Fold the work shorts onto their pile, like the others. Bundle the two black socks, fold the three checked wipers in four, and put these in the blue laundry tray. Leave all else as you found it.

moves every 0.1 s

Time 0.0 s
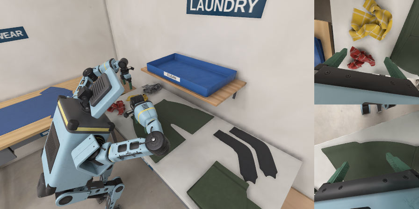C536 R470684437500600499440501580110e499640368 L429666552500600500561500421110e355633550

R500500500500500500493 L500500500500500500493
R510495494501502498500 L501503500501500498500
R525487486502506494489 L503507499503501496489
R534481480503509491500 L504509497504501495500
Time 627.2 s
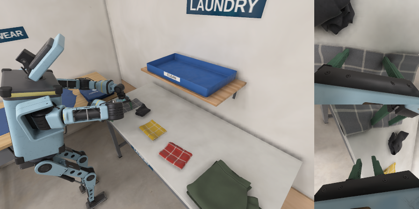C536 R408699479546581537563441551030e440627415 L422712522512598482415500448099e340649541

L493504495
L493504495
L494504496
hold
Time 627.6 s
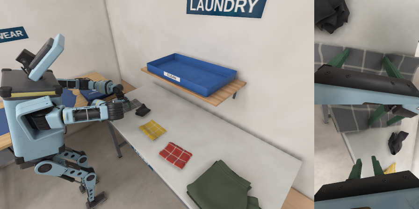C536 R408699479546581537563441551030e440627415 L420712521512598482415500448099e338650543

L498504499
hold
hold
L499495500
R500500500500500500504 L498486501501500500496
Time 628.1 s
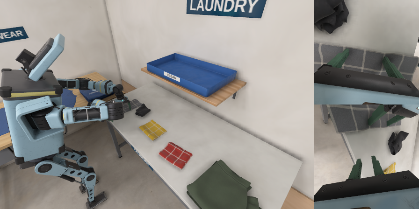C536 R408699479546581537563441551030e440627415 L419711520511598482415500448099e338650543

R499500501501500501500 L496479502502498497500
R497501501501499502506 L491479503504496494492
R494502501502499502500 L480480503506494492500
R492503501502499503506 L470481501506493491494
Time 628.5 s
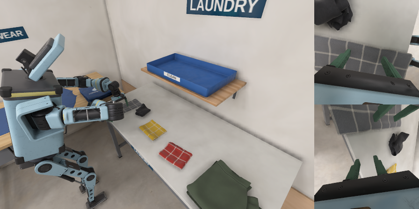C536 R407699480544581539563441550040e440627415 L415702522520597489418510443090e330648551

R489504502502498503500 L461482499506493491500
R487504503502498503505e498504504 L456483498507493490494
R486505504503498504500e498503505 L455488496507493490500
R486506505503498504505e497507505 L458494494506493491496
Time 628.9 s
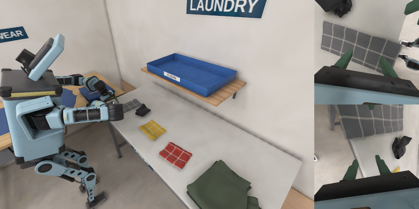C536 R402701481539581543565443550051e440629416 L397694521536593502428529437078e313649562

R486506506503499503500 L462501493506494492500
R486505508504500503505 L465506491506495492496
R484506510504500504500 L465512489506495492500
R482507511504500504505 L465516488506495492495e477515498
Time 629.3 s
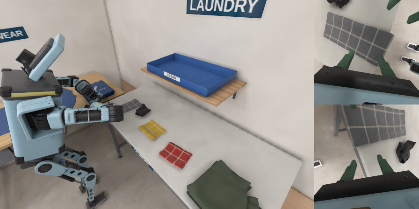C536 R395704485534581548568443547061e438634419 L381697518548587514439544434070e300654564

R482507512504500504500 L466522487506496493500
R482507513504500504500 L468526487506496493500
R488506509503500503500 L479519490504497495500
R496502504 L492507496502499498500
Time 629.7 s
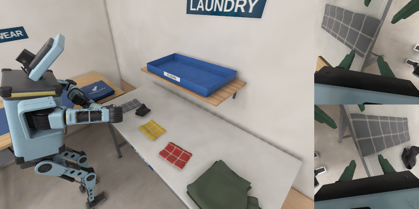C536 R388706490530580552570444544066e435640423 L368706513555580523448555435065e291662562

hold
hold
hold
hold
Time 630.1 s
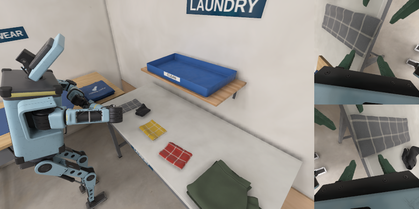C536 R388706490530580553571444544066e435640423 L367706513555580524448556435065e291663562

R498512504500502500500 L499509507
R498523509500503500500e491514511 L499518514500500499500
R501523513500504500500e491512511 L502521517
R505517514 L505517517
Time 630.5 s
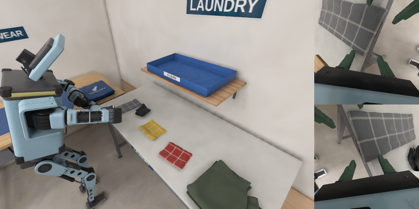C536 R388715494532580551573444541066e432644427 L368713518556579524448556436065e287662562

R504509509500502500500 L504510510
R502504502500501500500 L501504503
hold
L500500500
hold
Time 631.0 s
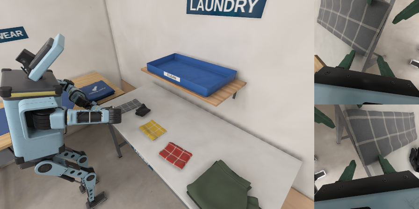C536 R389716495533580551573444540066e431646427 L369715520556579524448556436065e285662563

hold
R501499502500500500497
R502498504500500500490
R501498504
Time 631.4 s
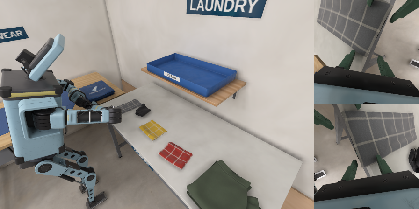C536 R390716497533579551573444540056e431645428 L369715520556579524448556436065e285662563

R501498502500500500490
R500497501
R499497501500500500488
R498497500
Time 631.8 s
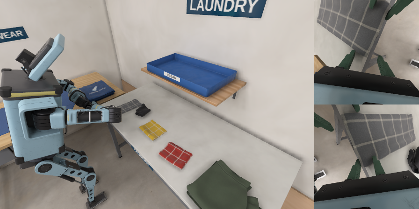C536 R390715497533579551573444540034e431645428 L369715520556579524448556436065e286662563

R497496499500500500490
R497496498500500500490
R497496498500500500490
R496496498500500500490
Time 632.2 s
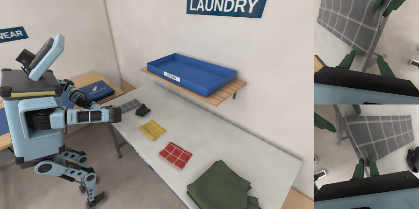C536 R388713496533579551573444540015e431644428 L369715520556579524448556436065e286662563

R496496499500500500494
R498498499
hold
hold
R500500500500500500494
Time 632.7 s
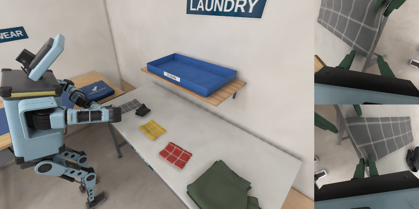C536 R387712496533579551573444540013e431644429 L369715520556579524448556436065e286662563

hold
R500499500500500500494
R500499500500500500494
R500500500500500500494
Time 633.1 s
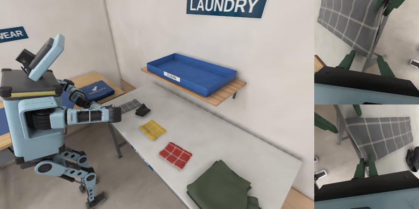C536 R387712496533579551573444540011e431644429 L369715520556579524448556436065e286662563

hold
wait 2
L502500500499500500500
L504500501499501500490
L504499501
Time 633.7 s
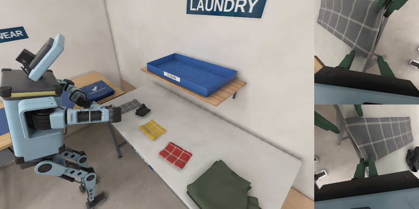C536 R387712496533579551573444540011e431644429 L370715520556580523447555435065e286662563

L502498501500500500480
L501497500
L501496499500500500468
L500496498
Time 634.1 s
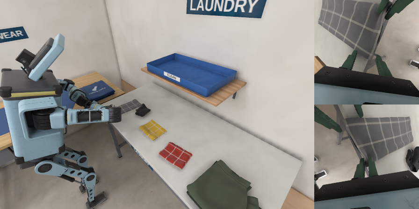C536 R387712496533579551573444540011e431644429 L370713520556580522448555435048e286661563

L499496498500500500466
L498496497
L498496497500500500484
L497496497
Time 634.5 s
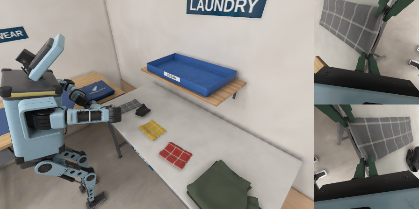C536 R387712496533579551573444540011e431644429 L370711519556580522448555435011e287661563

L497497497
L499498498
hold
hold
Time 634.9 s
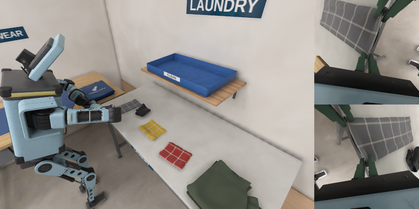C536 R387712496533579551573444540011e431644429 L369711518556580522448555435011e287661563

L500500500500500500489
hold
hold
hold
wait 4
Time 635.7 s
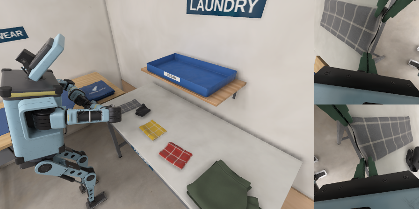C536 R387712496533579551573444540011e431644429 L369711518556580522448555435002e287661563

R499492499499499502500 L499492499499501502500
R499484498497497504500 L498484498497503503500
R499481498496496504500 L498481497496503504500e505484508
R499483497496497505500 L499481497496503505500
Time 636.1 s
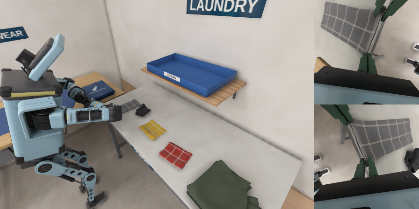C536 R387707496529582550574448543011e433639427 L368706518554582519444552435002e288657565

R499482497495498506500 L499481496496503506500
R498482496494498507500e507480496 L499482496495503507500
R498482495494498507500e506479496 L500482496494503507500
R499481496494498507500 L500482496494503507500
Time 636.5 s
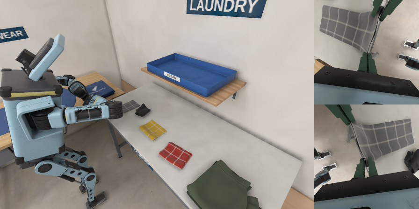C536 R386699494518588543577460550011e436631425 L368697516546588510436540434002e291651568

R499482496493498508500 L500482496493503508500
R499482495492497509500 L499482496492504509500
R499482495492497509500 L499482496492504510500
R499482496492498509500 L500483496492503510500
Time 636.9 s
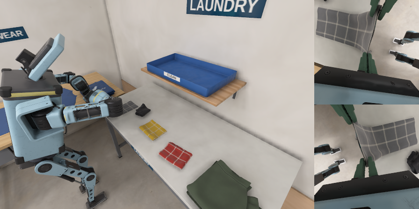C536 R386691492504594534579476557011e439624421 L368689514534594497429524434002e295645570

R500489498495499506500 L500489497495502506500
L500497499498501502500
R500500500
hold
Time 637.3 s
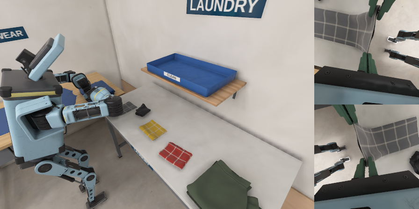C536 R386688491499596530580483558011e439622420 L368686513529595492426517435002e297643570

hold
hold
B504500500
B514500500
B529500500
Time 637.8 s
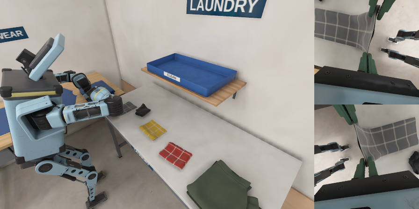C536 R387687492499595530579482558011e441622422 L369686514529595493426518435002e298643571

B542500500
B552500500
B557500500
B557500500
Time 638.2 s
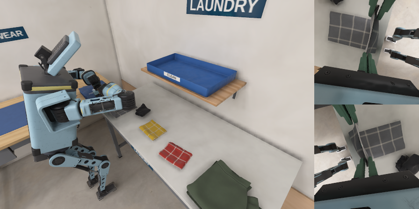C536 R404688506499595530580483558011e457622435 L386686528529595492426517435002e315643585

B553500500
B544500500
B531500500
B516500500
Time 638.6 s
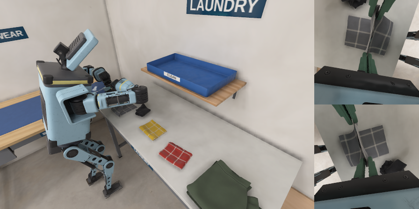C536 R420688519498596529580483558011e473622448 L402687541528596492426517435002e330643597

L497498497
hold
hold
hold
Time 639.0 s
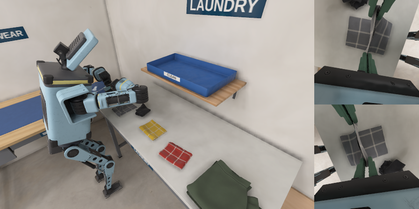C536 R420688519499595530580483558011e473622448 L402686541529595493426517435002e331643598

hold
hold
hold
hold
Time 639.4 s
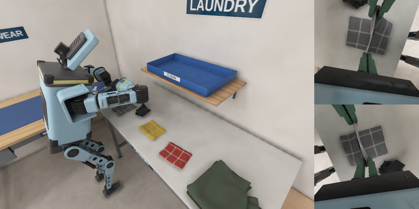C536 R420688519499595530580483558011e473622448 L402686541529595492426517435002e331643598

hold
R505504502496498505500 L505504503496501505500
R509508505492496509500 L509508506492502509500
R511509506491495511500 L510509507490502511500
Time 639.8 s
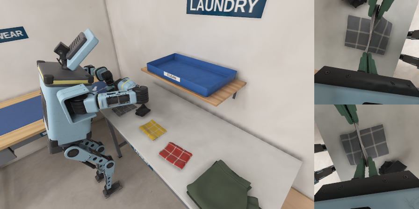C536 R422689520492597524579492561011e474623447 L404688542522597487424508435002e332644598

R510509506491495511500 L510509507490502511500
R510508506491495511500 L510509506491503510500
R509508506491495510500 L509509506491503510500
R509509507492496509500 L509509507492502509500
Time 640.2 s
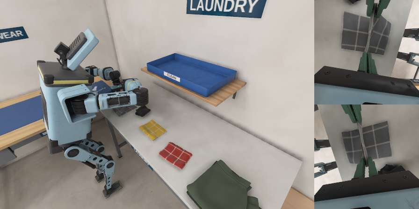C536 R427693522474596509573514567011e473627449 L408692545505596472422486439002e337645596

R509510508494497508500 L510510508493502508500
R509510508494498507500 L510510508494502507500
R510509508494498507500 L510510508495502507500
R509509508494498506500 L510510508495502507500
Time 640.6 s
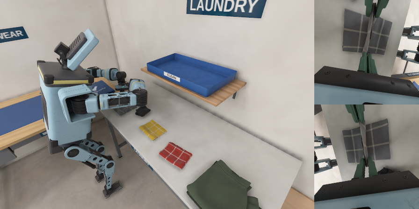C536 R431698526462593499568529567011e470632454 L413696548493593463423471443002e344647593

R509510508494498506500 L509510508494502507500
R509511508495498506500 L509510508494502506500
R510510508495498506500 L510510508495502506500
R510510507495497506500 L510510508495502506500
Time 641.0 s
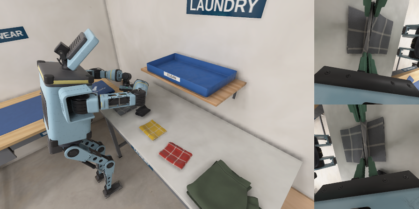C536 R435702529453588490562541567011e466636460 L417701552482588456425459449002e351649589

R509510507495498505500 L510511508495502506500
R509511508495498505500 L510511508495502506500
R508510507495498505500 L510510507496502505500
R505506504497499503500 L506506504497502503500
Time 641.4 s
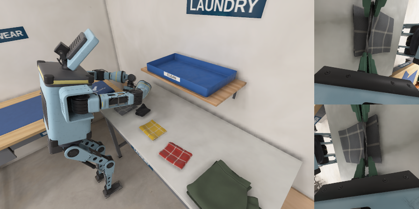C536 R439707532446582481556552565011e460640469 L421705555473582450428448455002e360650583

hold
hold
R500500499500500500500
hold
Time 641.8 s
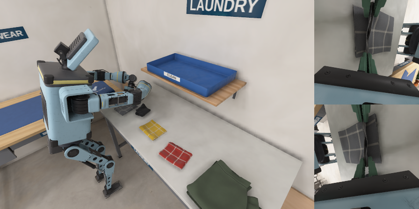C536 R439707532446582480555552565011e459641470 L422706555472581449427447456002e361650582

hold
hold
hold
hold
R501503501499498501500 L502502502499499501500
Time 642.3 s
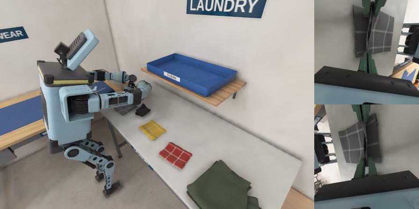C536 R440707532445581480555553565011e459641470 L422706555472581449428447456002e361650582

R501505502498497502500 L503505504498498502500
R501506503497496503500 L504506505498498503500
R502505503497496502500 L504505505498498503500
L502503503
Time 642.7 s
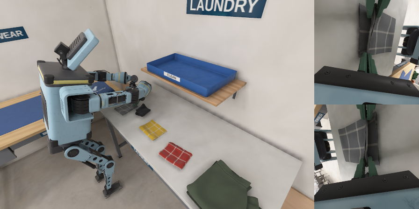C536 R440710533443578474549558565011e453642476 L423708558470578445432443455002e364650579

R500501500500499500500
hold
hold
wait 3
R499500500
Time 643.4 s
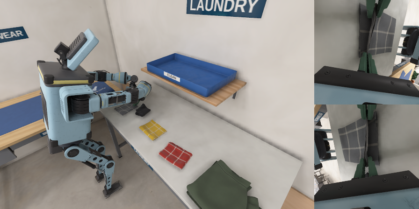C536 R440710533444578474549557566011e453642477 L423708557470578446431443455002e365650578

hold
hold
hold
R501498500500500500510 L501499500500500500510
R502497500500500500513 L501497500500500499515
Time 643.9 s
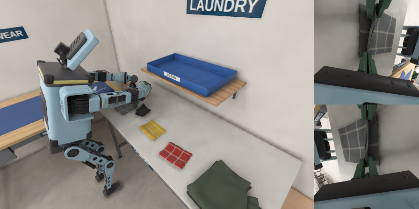C536 R440710533444578474549557566019e453642477 L423708557470578446431443455007e365650578

R502497501501501500500 L501496500501500499500
R502497502501501499500 L500497500501499499500
R503498503503501497500 L502498501503499497500
R505498505505502495500 L504499504505498495500
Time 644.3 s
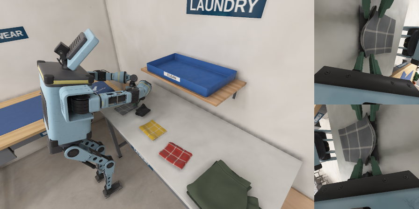C536 R441708534445580476551555566024e454641475 L424707558473581447430446453017e363650580

R509498508506503493500 L507498507506498493500
R511497511507502492500 L509497508507498492500e493493509
R512495511509503492500 L509495509508497492500e491491510
R511492510509503491503 L508493508509496491506
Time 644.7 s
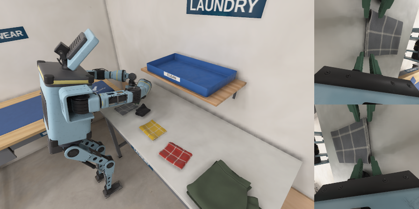C536 R446707538454588487559541569024e458638472 L427705561484588455427460445017e360647584

R508489506509504490500 L505489506509496490500
R502486502510504490503 L501485503509497490507
R498480497510503490500e521479475 L496480500510497490500
R496477494509503491500 L493477497509497491500
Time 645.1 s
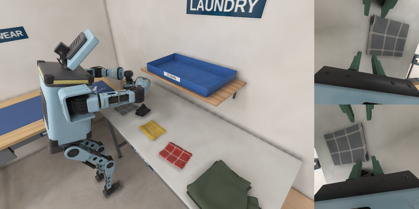C536 R447701539468595502568521571029e466631463 L428699563501595468425480437030e352644590

R497484495506502495500 L495484498505498494500
hold
L500501500
hold
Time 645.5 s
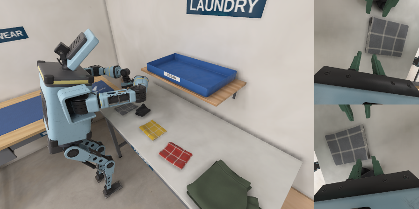C536 R447697538473596508570514570029e469628459 L427695562507596473425487435030e348643593

R499499499500501499508 L499500500501500500504
R497496495500506496500 L495500503504499499500
R497494491499511493512 L491500506506498498507
R497492489499514492500 L489500508507498497500
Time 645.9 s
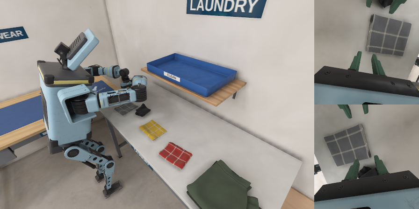C536 R446695536479597510576510564046e470625457 L425695563509597478426491433030e346642594

R497492488499514492508 L490500507507499497511
R498493488499514492500 L490501507507499497500
R499495488499514492508 L490500507508499497504
R501496489499514492500 L490500507508498498500e489494505
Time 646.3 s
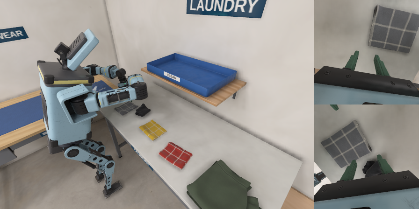C536 R445692531494599511589500546062e472619454 L421695567514598489427503432045e340641596

R503495489499514492508 L491500507507498498504
R504497489498514492500 L492500506507499497500
R506498491499514492506 L492500506507499497503
R506499492501514495500 L492500506506499497500
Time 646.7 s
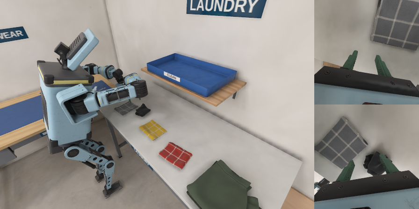C536 R446690527507599510595491528075e472615454 L417695569518598499429512431052e335640598

R506500493503515500505 L492500506506499498500
R507500493504515502500 L492500505506499498500
R508500492505515502506 L492500505505498498504
R509501492506515502500 L492501505505499498500
